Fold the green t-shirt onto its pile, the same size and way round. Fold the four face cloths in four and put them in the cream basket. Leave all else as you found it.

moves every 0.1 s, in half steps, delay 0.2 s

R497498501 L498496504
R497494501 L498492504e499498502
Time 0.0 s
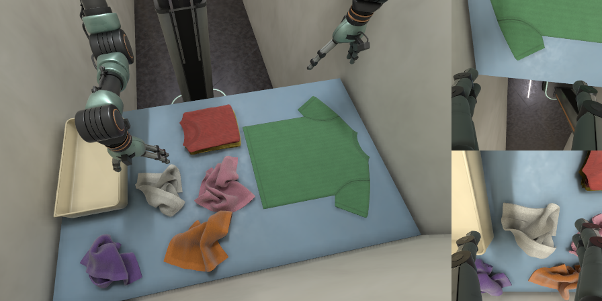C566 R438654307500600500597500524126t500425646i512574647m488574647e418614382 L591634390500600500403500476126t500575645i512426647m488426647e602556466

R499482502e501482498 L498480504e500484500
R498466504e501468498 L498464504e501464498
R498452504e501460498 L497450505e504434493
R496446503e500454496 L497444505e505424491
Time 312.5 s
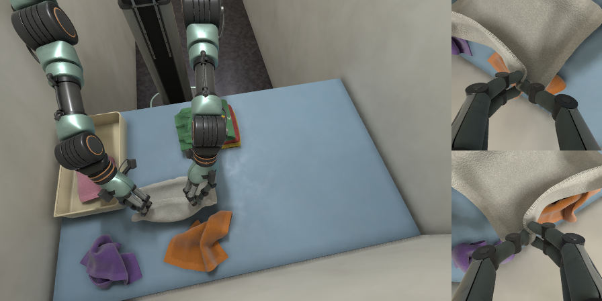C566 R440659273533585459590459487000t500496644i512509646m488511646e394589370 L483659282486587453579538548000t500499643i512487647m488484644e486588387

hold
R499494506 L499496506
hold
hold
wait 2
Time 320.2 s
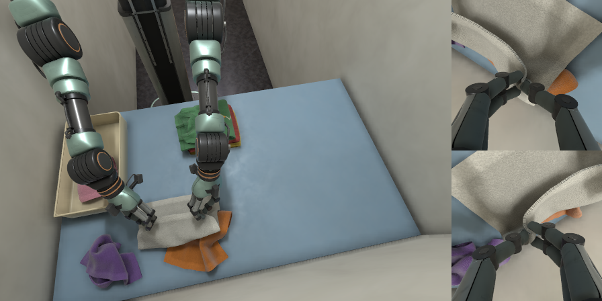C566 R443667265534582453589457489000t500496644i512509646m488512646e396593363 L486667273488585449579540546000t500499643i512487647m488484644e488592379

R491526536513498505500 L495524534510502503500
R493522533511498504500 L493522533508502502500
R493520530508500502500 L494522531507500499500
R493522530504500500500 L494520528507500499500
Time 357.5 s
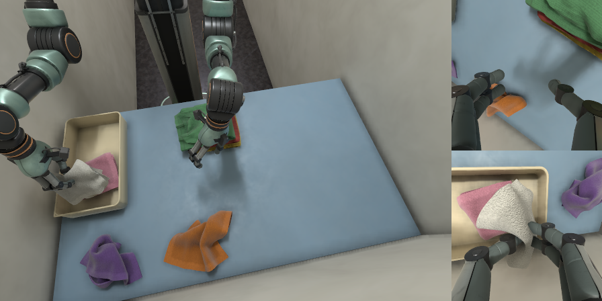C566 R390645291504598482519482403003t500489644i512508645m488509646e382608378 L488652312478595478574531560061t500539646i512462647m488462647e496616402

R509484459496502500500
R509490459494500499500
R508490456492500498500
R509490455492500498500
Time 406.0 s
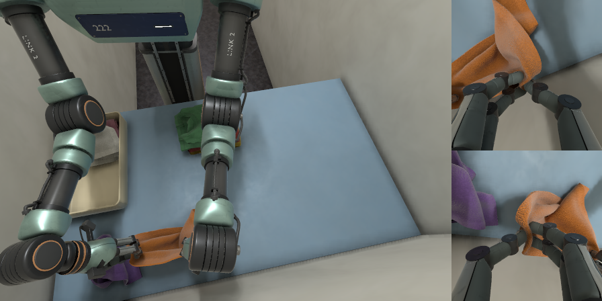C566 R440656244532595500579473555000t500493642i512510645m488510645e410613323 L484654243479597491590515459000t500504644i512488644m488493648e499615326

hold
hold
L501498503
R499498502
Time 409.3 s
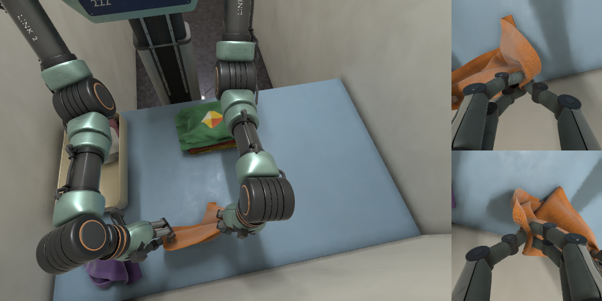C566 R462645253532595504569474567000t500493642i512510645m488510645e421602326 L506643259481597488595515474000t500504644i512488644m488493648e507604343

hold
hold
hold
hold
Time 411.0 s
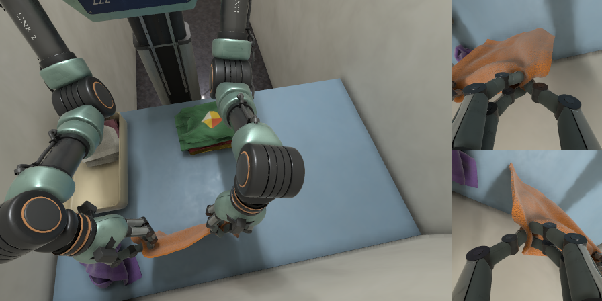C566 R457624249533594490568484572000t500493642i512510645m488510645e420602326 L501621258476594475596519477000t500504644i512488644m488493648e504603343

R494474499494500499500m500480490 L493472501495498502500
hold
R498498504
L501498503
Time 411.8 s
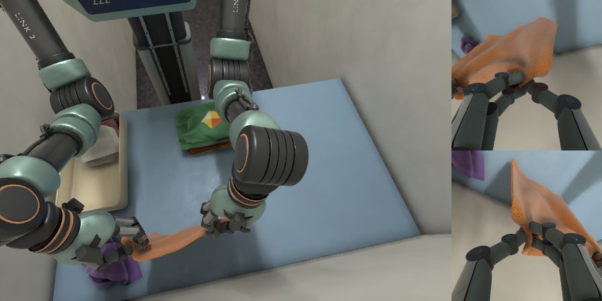C566 R456617248533593485567488573000t500493642i512509645m488509645e420602325 L500615257474592471596520478000t500504644i512488644m488493648e503602342

hold
hold
hold
hold
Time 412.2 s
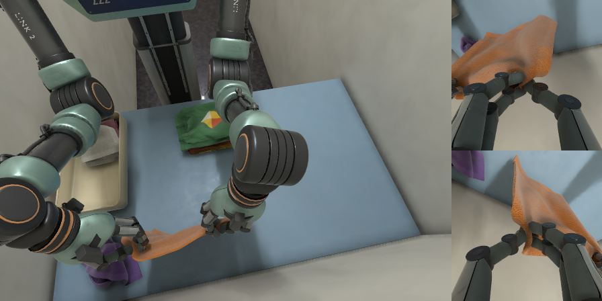C566 R456617248533593485567487573000t500493642i512509645m488510645e420602325 L500615257474592470596520478000t500504644i512488644m488493648e503602342

hold
hold
hold
hold
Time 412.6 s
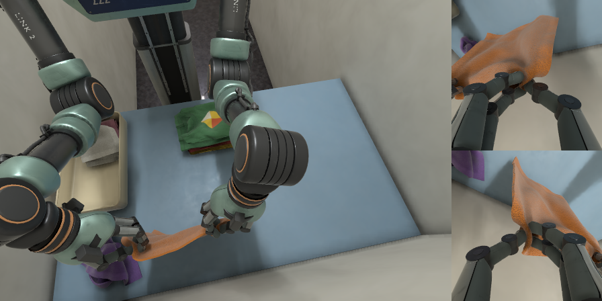C566 R456617248533593485567487573000t500493642i512509645m488510645e420602325 L500615257474592471596520478000t500504644i512488644m488493648e503602342

hold
hold
hold
hold
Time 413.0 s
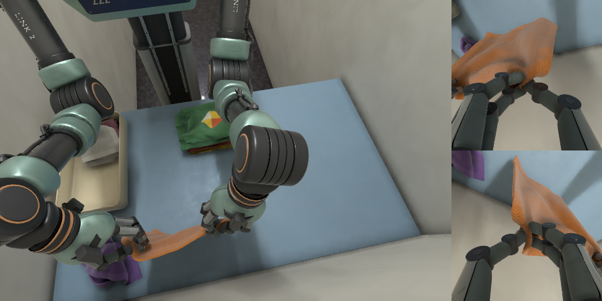C566 R456617248533593485567487573000t500493642i512509645m488510645e420602325 L500615257474592471596520478000t500504644i512488644m488493648e503602342

R499512506503500499500 L498512508504500500500
R498526512504498500500 L497526514508502502500
R498534517504498500500 L496532516508502502500
R498532517504500500500 L499532515509502500500
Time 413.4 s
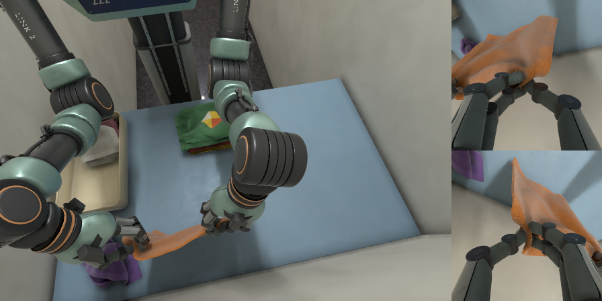C566 R455619249534593487567486573000t500493642i512509645m488510645e420602325 L499617258474593473595520478000t500504644i512488644m488493648e503602342

R498532517504500500500 L498532517509502500500
R496532516504498500500i500480490 L498534517509500500500
R496532516504498500500 L497532514509500500500
R496530516504500500500 L497530514509502500500
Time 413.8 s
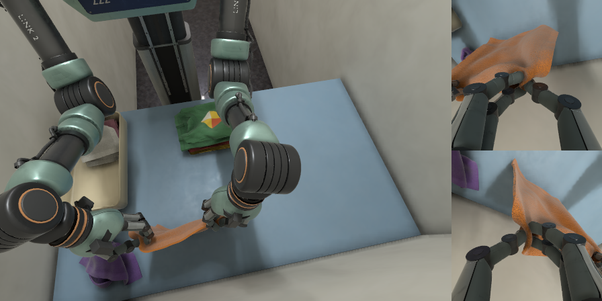C566 R455627252533594490567484573000t500493642i512509645m488510645e419605329 L499624261473594479595523478000t500504644i512488644m488493648e503604344

R499518511 L499518511506502501500
hold
R501498503
hold
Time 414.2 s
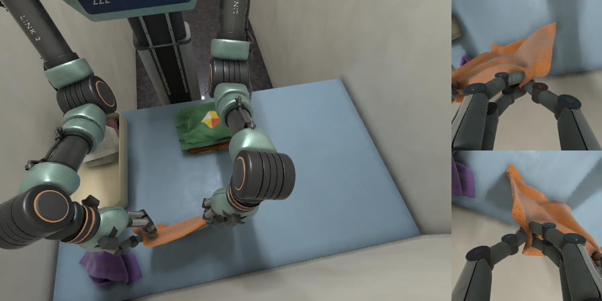C566 R455632254533594492567482572000t500493642i512509645m488510645e418607331 L499629263472595484595524479000t500504644i512488644m488493648e503605345

hold
hold
B493500500
B478500499
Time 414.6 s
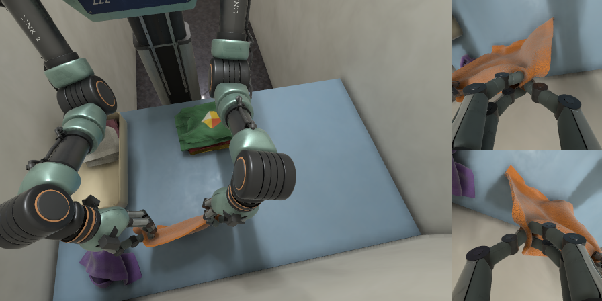C566 R455632255533594492567482573000t500493642i512509645m488510645e418607331 L499629263472595484595524479000t500504644i512488644m488493648e503605345

B463500498
B454501498
B455501498
B465500498
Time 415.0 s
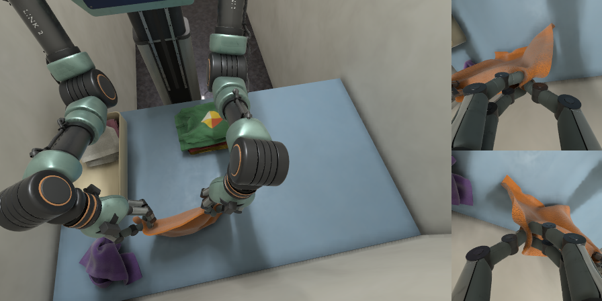C566 R452633263533594493567482572000t500493642i512509645m488510645e417607339 L496630272472595485595525479000t500504644i512488644m488493648e501605353

B482500499
hold
hold
hold
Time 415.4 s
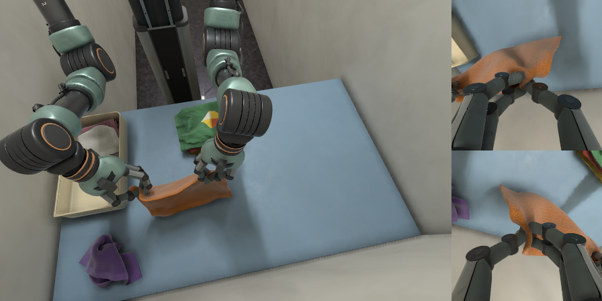C566 R449631279534594491567483572000t500493642i512509645m488510645e413607354 L493628287472595484595524478000t500504644i512488644m488493648e499604367

hold
hold
hold
hold
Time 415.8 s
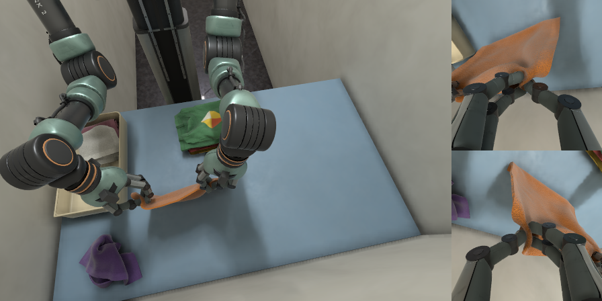C566 R450632275533594492567482572000t500493642i512509645m488510645e414607353 L494630284472595485595524478000t500504644i512488644m488493648e499605366

hold
hold
hold
hold
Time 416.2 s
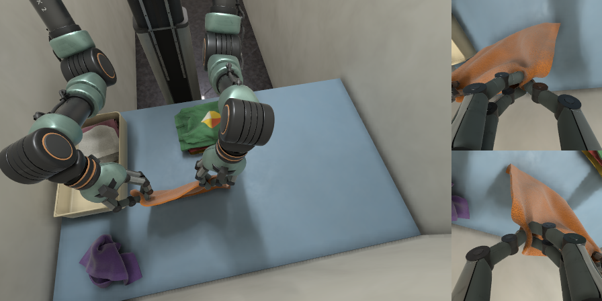C566 R450632276533594492567482572000t500493642i512509645m488510645e414607353 L493629285472595485595524478000t500504644i512488644m488493648e499605367

hold
hold
hold
hold
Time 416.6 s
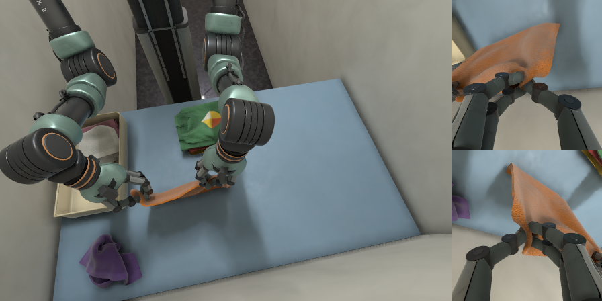C566 R449632277533594492567482572000t500493642i512509645m488510645e414607353 L493629285472595484595524478000t500504644i512488644m488493648e499605367

hold
hold
hold
hold
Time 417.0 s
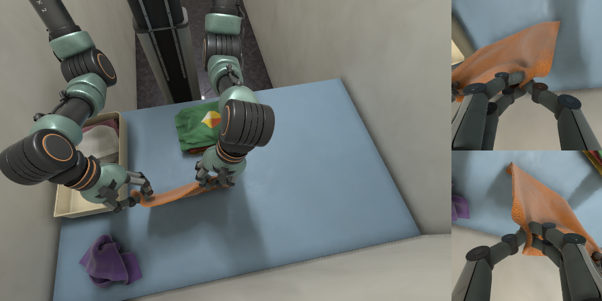C566 R450632276533594492567482572000t500493642i512509645m488510645e414607353 L493629285472595485595524478000t500504644i512488644m488493648e499605367

hold
hold
hold
hold
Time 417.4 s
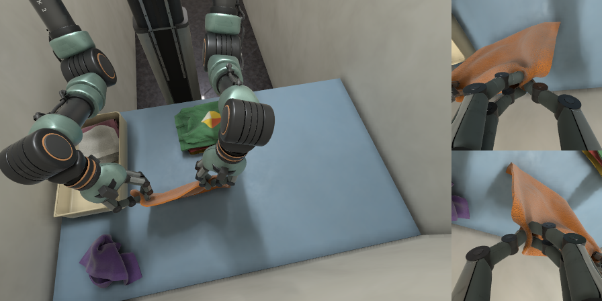C566 R449632276533594492567482572000t500493642i512509645m488510645e414607353 L493629285472595484595524478000t500504644i512488644m488493648e499605367

hold
R497510514503498499500 L497510514501500503500
R495522527506498497500 L496522528502500505500
R493530533508498498500 L495530534502500508500
R493530533508498498500 L495528534502500508500
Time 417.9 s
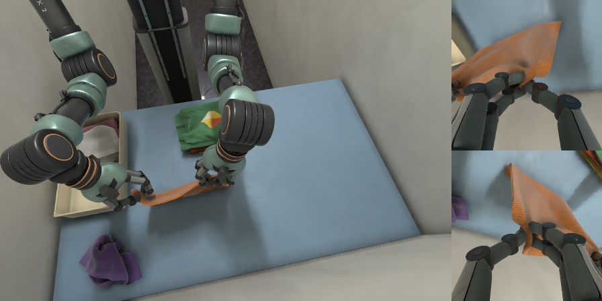C566 R449634278534594494566481572000t500493642i512509645m488510645e413607354 L493631286471594485594526478000t500504644i512488644m488493648e499605367

R494528528506498497500 L494528531502500508500
R494528528506498497500 L494528528502502508500
R494530528509498496500 L494530531504502509500
R493530530508498498500 L494530531502500508500
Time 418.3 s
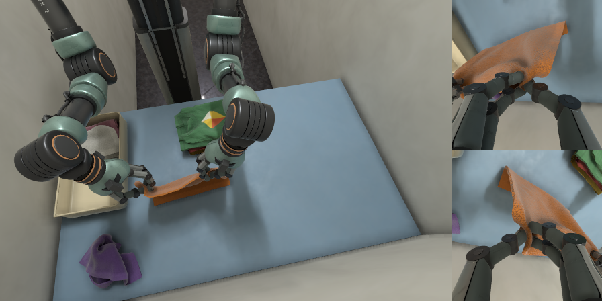C566 R448640284536593499565476572000t500493642i512509645m488510645e411611358 L492637293465593487592532479000t500504644i512488644m488493648e499610374

R493530530505498498500 L494530531501500507500
R494528528504498497500 L494528528500500504500
R491530529504500497500 L493530530500500504500
R491530529504500497500 L493530530500500504500
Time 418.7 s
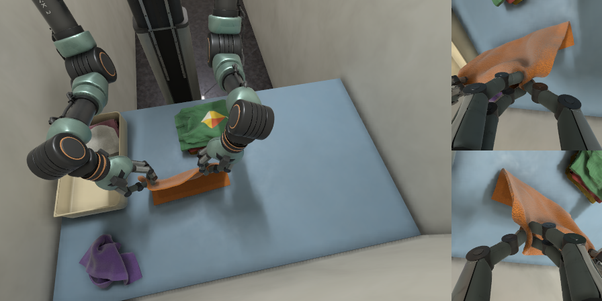C566 R447647290538593504564471571000t500493642i512510646m488510645e409614362 L491644299460591488590537479000t500504644i512488644m488493648e500614380

R494530528 L494530528499500506500
R495530527503498499500 L494530528
R494530528 L495532527498500504500
R492530527503500499500 L493530526498500504500
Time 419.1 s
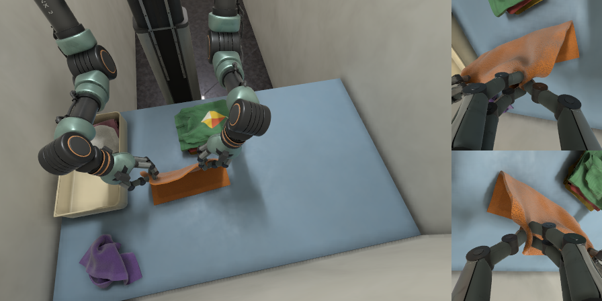C566 R445654296539592506563468571000t500493642i512510646m488510645e407617368 L489651305457589488589540479000t500503644i512488644m488493648e500617387

R496518516 L496516516
R497504505501500498500 L498504508
R499498502
hold
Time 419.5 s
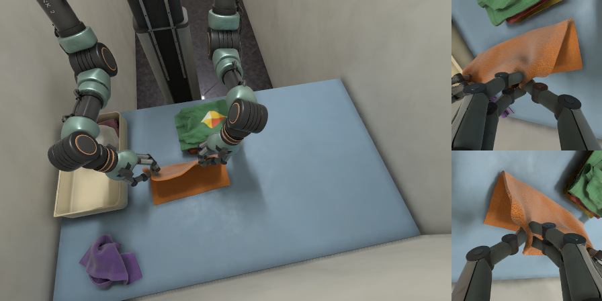C566 R444659300540592508563467571000t500493642i512510646m488510645e405618372 L488656309455588487588541478000t500503644i512488644m488493648e499619393

hold
hold
hold
hold
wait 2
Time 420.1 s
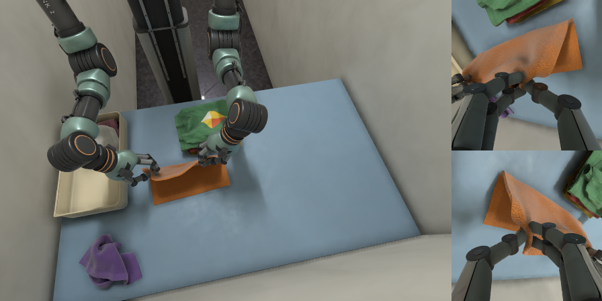C566 R444659300540591508562466570000t500493642i512510646m488510645e405618372 L488656309455589487588541478000t500503644i512488644m488493648e499619393

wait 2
R504512500496498498500 L505512503503498499500
R507526499495496497500 L508526502504496497500
R508530498493494496500 L508532502505494496500
R508528498492494493500 L508530502506494494500
R506528497494496494500 L505528503506494494500
